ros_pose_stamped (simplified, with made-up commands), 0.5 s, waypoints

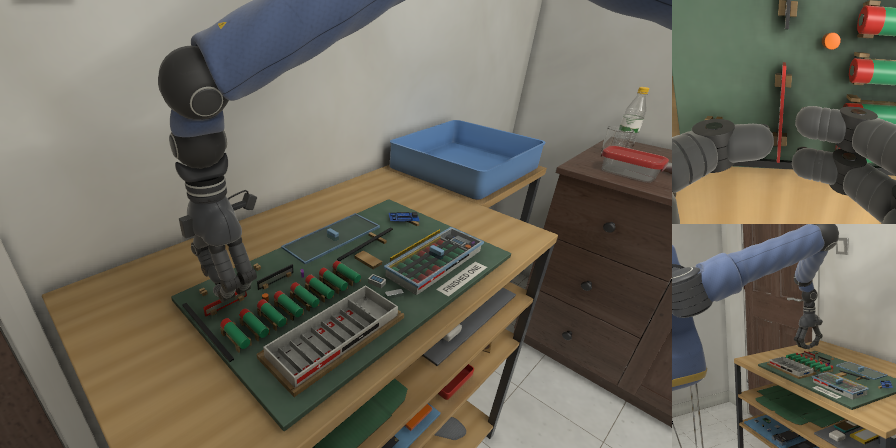R 837 42 60, -1 0 -100, -100 4 1, 13, tips 0 -19 158, 15 17 160, -15 17 160. Base. Camera 288 308 520, 61 -61 -50, -70 -71 1
pose: {position: {x: 0.8365, y: 0.0418, z: 0.0598}, orientation: {x: 0.693, y: -0.721, z: -0.003, w: 0.003}}
gripper: {position: 0.0128}
thumb: {thumb_x: 0.0000, thumb_y: -0.0186, thumb_z: 0.1584}
index: {index_x: 0.0152, index_y: 0.0167, index_z: 0.1597}
middle: {middle_x: -0.0152, middle_y: 0.0167, middle_z: 0.1597}
base: {forward: 0.0000, left: 0.0000, turn_left: 0.000}

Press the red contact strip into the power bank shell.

pose: {position: {x: 0.8380, y: 0.0404, z: 0.0318}, orientation: {x: 0.691, y: -0.723, z: -0.003, w: 0.002}}
gripper: {position: 0.0131}
thumb: {thumb_x: 0.0000, thumb_y: -0.0184, thumb_z: 0.1580}
index: {index_x: 0.0152, index_y: 0.0166, index_z: 0.1597}
middle: {middle_x: -0.0152, middle_y: 0.0166, middle_z: 0.1597}
base: {forward: 0.0000, left: 0.0001, turn_left: 0.000}
